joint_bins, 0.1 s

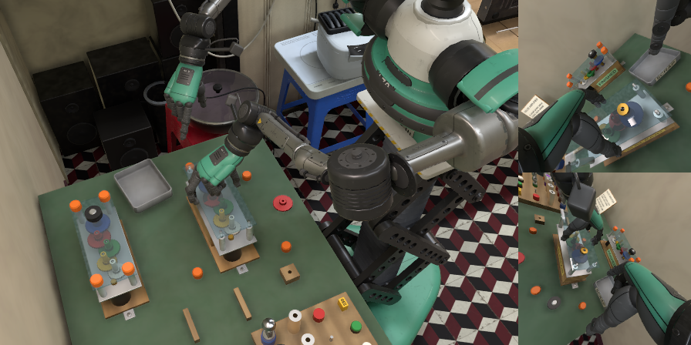R joints 68 81 -77 114 92 -45 -17, 444 -263 190, 0 1 -100, 70 71 0, 72, tips 15 -12 123, 15 106 124, 6 44 74, -10 41 66, -22 39 59. L joints 92 8 -110 95 49 -75 99, 460 -77 138, -1 6 -100, -100 0 1, 87, tips 15 4 125, 24 -98 125, 6 -98 125, -10 -43 56, -22 -41 51. Torso joints 325. Base. Camera 664 627 1085, -26 -58 -77, -91 41 0

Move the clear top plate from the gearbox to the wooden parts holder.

128 128 128 128 128 128 128 192 128 128 128 128 128 128 128 128 128 128 128 128 128 128 128 126 132 129 130 126 132 130 192 128 128 128 128 128 128 128 128 128 128 128 128 128 128 128 128 128 128 128
